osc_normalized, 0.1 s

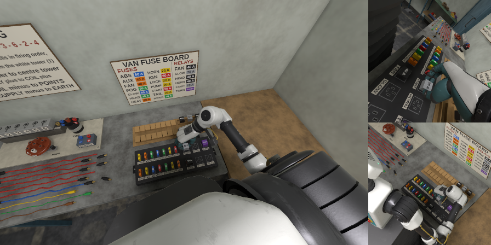R 337 -173 67, 1 0 -100, 21 98 0, 23, tips 15 27 124, 24 65 125, 6 65 125, -11 43 56, -22 42 51. Base. Head -25 55. Camera 55 -34 720, 52 -24 -82, -42 -91 0

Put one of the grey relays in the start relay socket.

[0.000, 0.000, -0.019, 0.000, 0.000, 0.000, 0.84, 0.000, 0.000, 0.000, 0.000, 0.000, 0.000, 0.000, 0.000, 0.000, 0.000, 0.000, 0.000, 0.000, 0.000, 0.000, 0.000, 0.000, 0.000, 0.000, 0.000]
